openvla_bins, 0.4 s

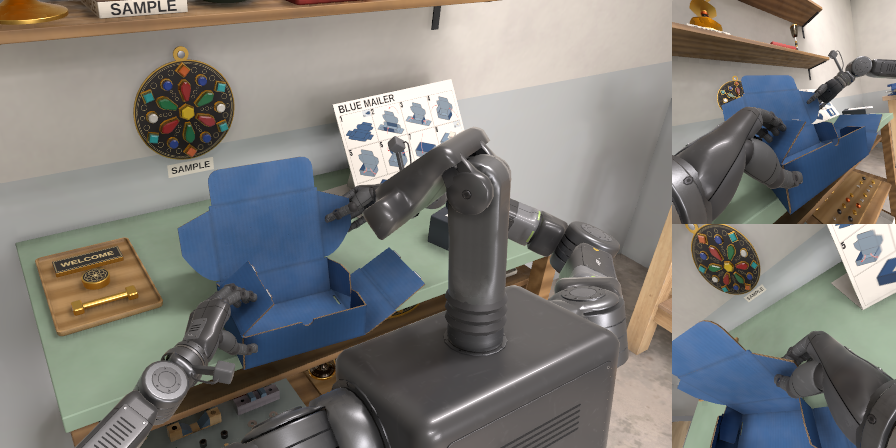R -12 -16 1241, -87 49 -7, -21 -24 95, 0, tips 15 39 124, 21 53 126, 4 53 125, -13 52 122, -28 51 110. L -149 171 1049, 52 17 84, 9 96 -26, 71, tips 15 -5 125, 21 -90 125, 4 -90 125, -13 -84 122, -28 -86 109. Base. Camera 1569, 4 -86 -51

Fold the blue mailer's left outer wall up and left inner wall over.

137 135 113 156 119 138 0 130 138 124 128 123 126 129 125 126 128 128 127 128 128 128 128 128 128 128 128 128 182 128 128 128 128 128 128 128 128 128 128 128 128 128 128 128 128 128 128
